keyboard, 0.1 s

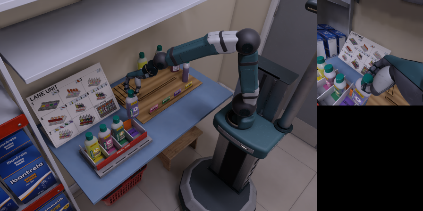R -128 883 929, -23 92 -30, -79 0 61, 25, tips 16 25 124, 21 65 125, 4 64 125. Base. Camera 2022, 1 72 69, 100 -1 0

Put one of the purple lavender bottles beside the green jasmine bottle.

> a3 f5 s8 q1 x15
